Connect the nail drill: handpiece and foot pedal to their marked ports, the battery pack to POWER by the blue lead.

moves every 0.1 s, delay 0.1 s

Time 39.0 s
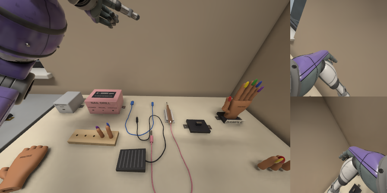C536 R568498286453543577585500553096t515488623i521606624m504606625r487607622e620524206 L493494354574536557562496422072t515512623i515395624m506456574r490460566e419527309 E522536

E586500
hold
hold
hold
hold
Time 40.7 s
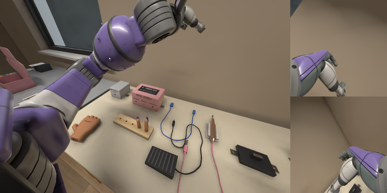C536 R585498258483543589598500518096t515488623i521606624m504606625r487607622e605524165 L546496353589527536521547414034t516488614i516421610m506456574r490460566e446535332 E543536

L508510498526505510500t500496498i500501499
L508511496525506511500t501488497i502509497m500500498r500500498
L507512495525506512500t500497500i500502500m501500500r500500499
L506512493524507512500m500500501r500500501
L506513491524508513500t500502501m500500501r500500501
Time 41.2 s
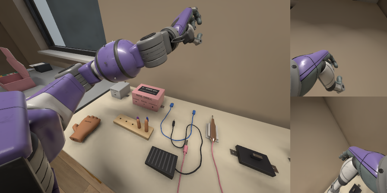C536 R585498258483543589598500518096t515488623i521606624m504606625r487607622e604524165 L550502351588526540500584446015t517475606i518432606m506456573r490460565e439539330 E543536

L505514490523508513500t500497499i501505499r500500499
L505515488523509513500t501490496i502512495m500500497r500500497e487496496
L504515487522510513500t501500500i500499500m500500501r500500501e487494496
L503516486522511514500t500503501m500500501r500500501
L503517484522512514500r500500502
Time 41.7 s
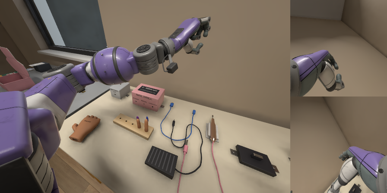C536 R585498258483543589598500518096t515488623i521606624m504606625r487607622e605524165 L553510345587530539472595489008t517470604i518438605m506457573r490460564e432537328 E543536

L503518482521513514500
L502519482521514514500
L501520481520515514500
L501520480519516513500
L501521479519517513500
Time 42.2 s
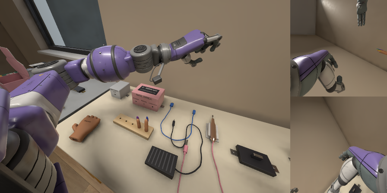C536 R585498258483543589598500518096t515488623i521606624m504606625r487607622e605524165 L554520335587538531452580535017t517475606i517431607m506457574r490460566e428533327 E543536

L500523478518518513500
L499523478517519513500
L499523478516520513500
L499523478516520512500
L499524477515521512500
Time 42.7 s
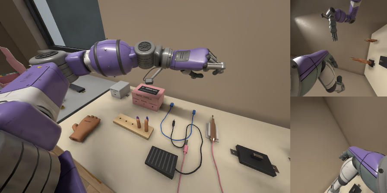C536 R585498258483543589598500518096t515488623i521606624m504606625r487607622e605524165 L554533323585550517456550574017t517476606i517431607m506457574r490460566e431527328 E543536

L498524477515522512500
L498524478514523511500
L498524479513523511500
L498523480512522511500
L497524480512523511500
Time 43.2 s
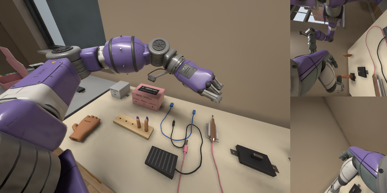C536 R585498258483543589598500518096t515488623i521606624m504606625r487607622e605524165 L553547311576565499485519597017t517476606i517431607m506457574r490460566e442524331 E543536

L497524481512524510500
L497524481512524510500
L497523482512524511500
L497522483512524511500
L497522485511524511500
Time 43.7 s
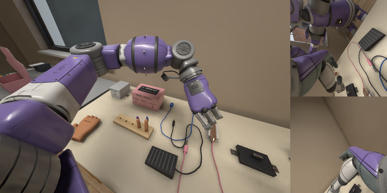C536 R585498258483543589598500518096t515488623i521606624m504606625r487607622e605524165 L550560300558580485528498596017t517476606i517431607m506457574r490460566e460521333 E543536

L497522486511523511500
L497522487512523510500
L497522488513524510500
L497521490513523511500
L496521492514522511500e538492486
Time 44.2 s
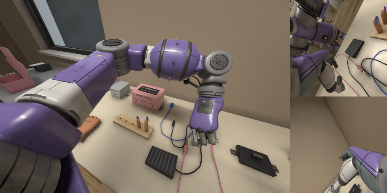C536 R585498258484543589598500518096t515488623i521606624m504606625r487607622e605524165 L547573292534593483568488573017t517476606i517431607m506457574r490460566e480519330 E543536

L496520493514522510500
L496519495515522510500
L496519496516522510500
L496519498516521510500
L495517500516520509500
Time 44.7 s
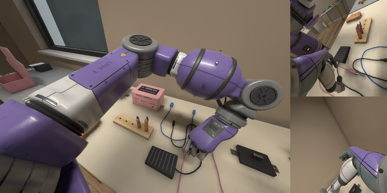C536 R585497258483543589598500518096t515488623i521606624m504606625r487607622e605524165 L544584290511599501593489534017t517476606i517431607m506457574r490460566e499517322 E543536

L495516501515519507500
L496513502513516506500
L497510503512513505500
L497507503509509503500
L498506502506507502500
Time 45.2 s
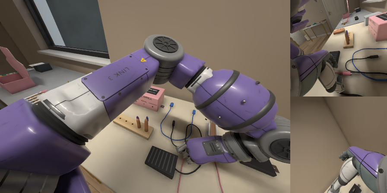C536 R585497258483543589598500518096t515488623i521606624m504606625r487607622e605524165 L542591291502597525600498501017t517476606i517431607m506457574r490460566e511517313 E543536

L499503501503504501500
hold
hold
L499505504500501500500
L498509508500502500500
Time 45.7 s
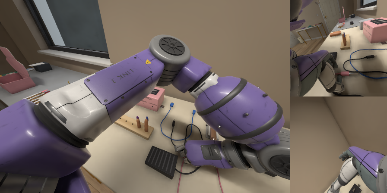C536 R585497258483543589598500518096t515488623i521606624m504606625r487607622e605524165 L541593292502595531600500494017t517476606i517431607m506457574r490460566e513517311 E543536

L499513509500502500500
L502513507
L503512504
L502510501
L503506500
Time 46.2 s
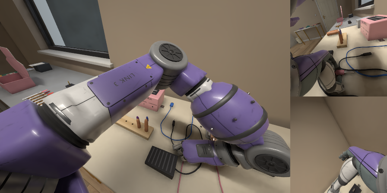C536 R585497258483543589598500518096t515488623i521606624m504606625r487607622e605524165 L541599296503595531600500492017t517476606i517431607m506457574r490460566e513521312 E543536

L504502498
L507501496
L509500495
L510500494
L509500495e508500492
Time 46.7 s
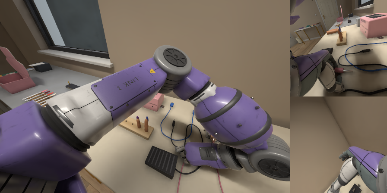C536 R585497258483543589598500518096t515488623i521606624m504606625r487607622e605524165 L544601295503595531600500492017t517476606i517431607m506457574r490460566e515523310 E543536

L507500496e506497493
L505499497500501500500e504498495
L501498497500504500500
L498496496500508500500
L496493495500511500500
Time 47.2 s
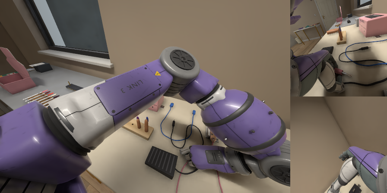C536 R585498258483543589598500518096t515488623i521606624m504606625r487607622e604524165 L547601293503595531599500489017t517476606i517431607m506457574r490460566e518523308 E543536

L495492495500513500500
L495491495500513500500
L495492495500512500500
L496493496500511500500
L497495497500508500500
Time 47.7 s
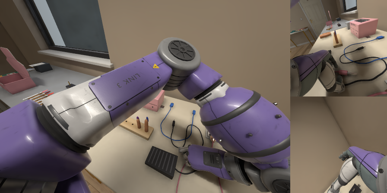C536 R585498258483543589598500518096t515488623i521606624m504606625r487607622e605524165 L545597290510595529594500467017t517476606i517431607m506457574r490460566e517518308 E543536

L498497498500504500500
hold
hold
L500500500500501501500t500498500i500502500
L499500502499508501500t500497499i500503499m500500499r500500499
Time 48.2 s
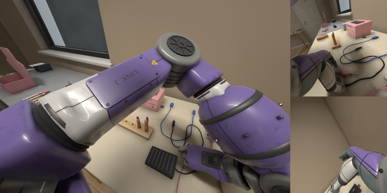C536 R585498258483543589598500518096t515488623i521606624m504606625r487607622e605524165 L545595289513595528591500460017t517476606i517431607m506457574r490460566e517516308 E543536

L499500504498515501500t500498500i500502500m500499500r499500500
L498500505498517502500t500497499i500503499m500500499r500500499
L498501505498517502500t501493498i501507498m500500497r500500497
L499502505498516501500t500501500i500501500m500500501r501500500
L500503505498515501500t500502501i499498501r500500501
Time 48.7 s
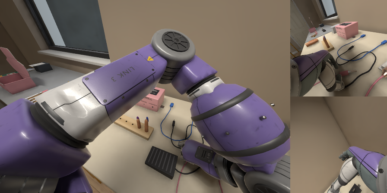C536 R585498258483543589598500518096t515488623i521606624m504606625r487607622e604524165 L544596291517596521577500437008t517470605i518437606m506456572r490460564e514515310 E543536

L500504503499511501500i499496502m500500502
L500504503499508501500
L500505502499506501500
L501505502500504500500
L501505501500502500500
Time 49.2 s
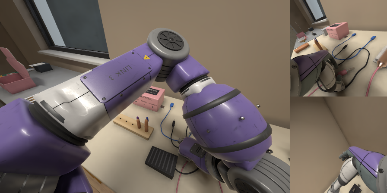C536 R585498258483543589598500518096t515488623i521606624m504606625r487607622e605524165 L544598292518597516565500424013t517473606i517433608m506456574r490460566e512514312 E543536

L501505501
L501505501
L501505501
L500504501
L500503500
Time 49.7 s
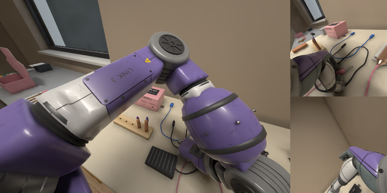C536 R585498258483543589598500518096t515488623i521606624m504606625r487607622e605524165 L545601293518597515564500423013t517473606i517433608m506456574r490460566e512516312 E543536

L500503500
L500503500
L500502500
L500500500
hold
hold
Lt500501501
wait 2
Lt500496500i500504500
Lt501495500i501505500
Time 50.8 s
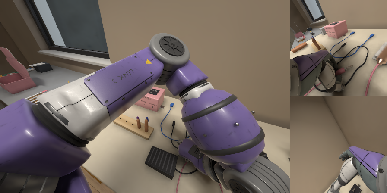C536 R585498258483543589598500518096t515488623i521606624m504606625r487607622e605524165 L545602293519597515564500423014t517473607i517433608m506456574r490460566e513517312 E543536

L500501500i501505500
Lt500497500i501505500
Li501505500
Lt499498500i500505500
Lt500497500i500506500
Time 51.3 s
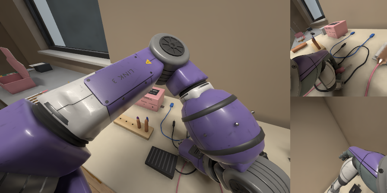C536 R585498258483543589598500518096t515488623i521606624m504606625r487607622e605524165 L545602293519597515564500423006t518469607i518439608m506457574r490460566e513517312 E543536

Lt500499499i500502499
Lt501490495i502511494m500500498r500500499
Lt502482490i504518488m500500497r500500497
Lt503478487i505522485m500500497
Lm500500497r500500497
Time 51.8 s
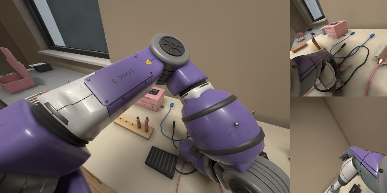C536 R585498258483543589598500518096t515488623i521606624m504606625r487607622e605524165 L545602293518597516564500423002t518466606i518442608m506457572r490460565e513517312 E543536

Lt503479488m500500497r500500497
Lm500500497
Lm500500497r500500497
hold
Lt503479487m500500497r500499497
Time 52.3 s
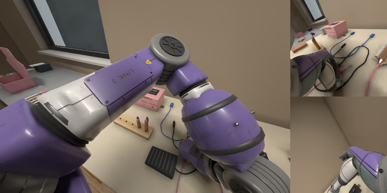C536 R585498258483543589598500518096t515488623i521606624m504606625r487607622e605524165 L545602293518597516564500423001t518465605i518442608m506456568r490460560e513517312 E543536

hold
Li505522485m500500497r500499498
hold
hold
L501496501m500499499r500499499
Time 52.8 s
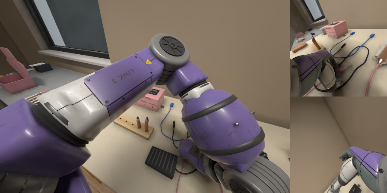C536 R585498258483543589598500518096t515488623i521606624m504606625r487607622e605524165 L545601293518597516564500423000t518465605i518442608m507456564r490458557e513517312 E543536

L501490503500499499500
L500483507501498498500t503481489i505521486m500499499r500499499
L499477512502496498500t502485492i504517490m500499499r500499499
L497476520504494497500t501489495i503514493m500499498r500499499
L495478528505492496500t501491496i502512494m500499499
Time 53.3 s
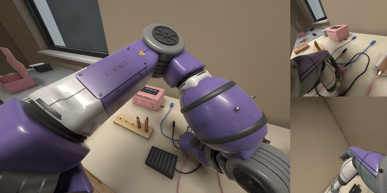C536 R585498258483543589598500518096t515488623i521606624m504606625r487607622e605524165 L545593297520596519567500426001t518465605i518442609m506455562r490457555e509512313 E543536

L491484536505491495500i503512493
L488490540505491495500t501490495m500500501
L484494540504490497500
L480496538502490499500e472494513
L473500534498491501500
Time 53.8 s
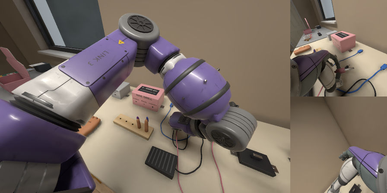C536 R585498258483543589598500518096t515488623i521606624m504606625r487607622e605524165 L538587317523593530579500439002t516465606i524443609m506454562r490456555e496508321 E543536

L468503530495492503500
L465506526492493505500t503490495i497512493r500500501
L463507523491494506500
L463509520493496505500
L465509518495498503500
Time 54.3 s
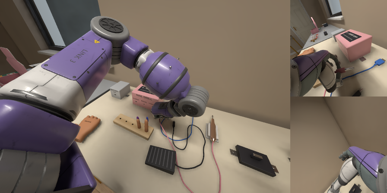C536 R585498258483543589598500518096t515488623i521606624m504606625r487607622e604524165 L520589332513597521587499450002t517466606i524443609m506454562r490456556e477508328 E543536

L470509516498500502500
L476508512t504489495i497512492e473512505
L482506509502501500500e477511504
L487504507502501499500
L493502504
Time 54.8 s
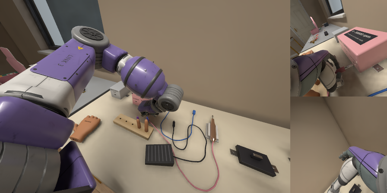C536 R585498258483543589598500518096t515488623i521606624m504606625r487607622e605524165 L506593339511598519587500450002t520466606i522442609m506454562r490456556e461513331 E543536

L498501501500501500500
hold
hold
L500501500501501499500
L500502500502502499500
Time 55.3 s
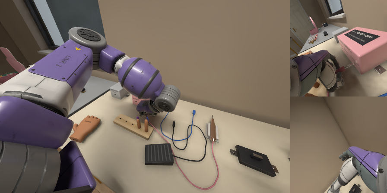C536 R585498258483543589598500518096t515488623i521606624m504606625r487607622e604524165 L505594340512597520586500449003t520466606i521442609m506454562r490456556e458514332 E543536

L500503500503503499500
L501503501503503498500
L501502502
L500501502500501500500
hold
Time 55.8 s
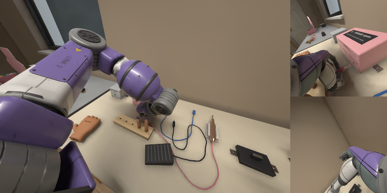C536 R585498258483543589598500518096t515488623i521606624m504606625r487607622e605524165 L505595340515596523584500446003t520466606i521442609m506454562r490456556e458515332 E543536

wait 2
L500499501
hold
L501499502
L502500503e499505501
L502500503e496509502
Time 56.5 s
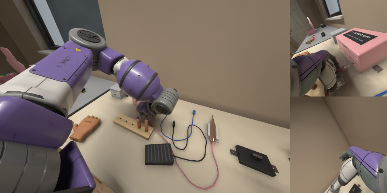C536 R585498258483543589598500518096t515488623i521606624m504606625r487607622e605524165 L505595341514596522584500446003t520466606i521443609m506454562r490456556e458515332 E543536

L501501504501501499500e497509501
L500501504502501499500
L501500504502501499500t502487494
L502500505502499499500t502485493i500515491
L503501506502497499500t503482490i501518488
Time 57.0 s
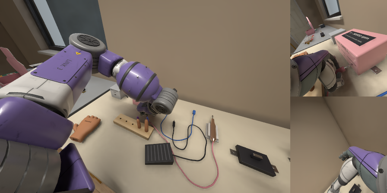C536 R585498258483543589598500518096t515488623i521606624m504606625r487607622e605524165 L506595342515596524583500445002t519466606i521442609m506454562r490456556e456517332 E543536

L504500508501495499500t503480489i502519487
L505500508500494500500t505478487i504521485
L506499509500494500500t506478487
L507499510501495499500t504479488i505522484
L508498512501496499500t505479488
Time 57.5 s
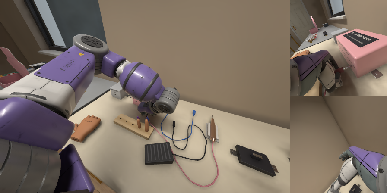C536 R585498258483543589598500518096t515488623i521606624m504606625r487607622e605524165 L506596344513596526588501452001t515465605i518442609m506454562r490456556e459518333 E543536

L506500510
L504499507
L503499505
L503500505
L503500505
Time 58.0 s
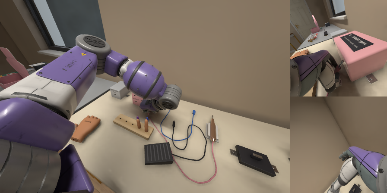C536 R585498258483543589598500518096t515488623i521606624m504606625r487607622e605524165 L509595348513595528589501455000t515464604i519443608m506454562r490456556e460518333 E543536

L503500505t504483491i503516489m500501501
L503500505t504482490
L502500504t504481489i504517488
Lt504480487i504518485
Li504519485
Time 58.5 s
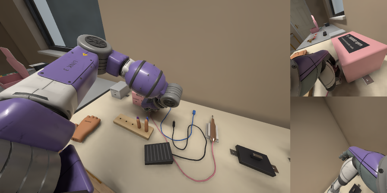C536 R585498258483543589598500518096t515488623i521606624m504606625r487607622e605524165 L510595350513595528589501455000t516460605i520450607m506454562r490456556e461518333 E543536

Lt505479486
hold
Lt505478486i505519484
Lt505478485i505519483
hold
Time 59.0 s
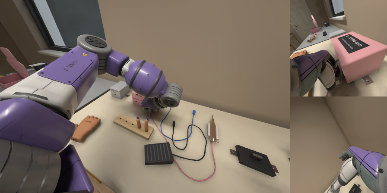C536 R585498258483543589598500518096t515488623i521606624m504606625r487607622e605524165 L510595351513595528589501455000t516459605i520451608m506455562r490456556e461518333 E543536

L499500499499500500500
L498501497498500501500
L497501494497499501500
L496501492497498501500
L495501491497499501500
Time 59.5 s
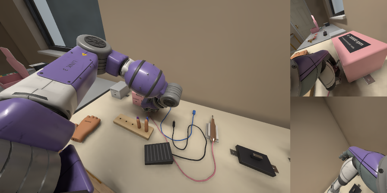C536 R585498258483543589598500518096t515488623i521606624m504606625r487607622e605524165 L509595349513596526590500455000t516459606i519450608m506455562r490456556e461518332 E543536

L494501490497499502500
L494502489496500502500
L495503490496501502500
L495503492497502501500
L496503494498502501500
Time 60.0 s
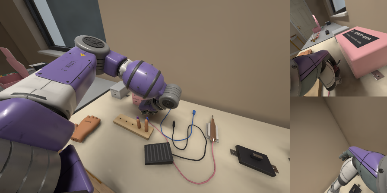C536 R585498258483543589598500518096t515488623i521606624m504606625r487607622e605524165 L506596344510598520590500456000t516459606i519450608m506455562r490456556e459519333 E543536

L497503495498502501500
L498502497
L499501498
hold
hold
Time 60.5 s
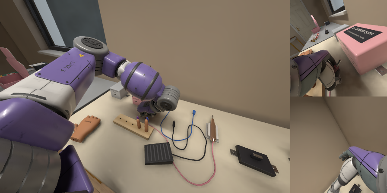C536 R585498258483543589598500518096t515488623i521606624m504606625r487607622e605524165 L505597341509598517589500454000t516459606i519450608m506455562r490456556e458519333 E543536

hold
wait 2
L500503500
L500505499500499500500
L499506499
L499506499499498500500
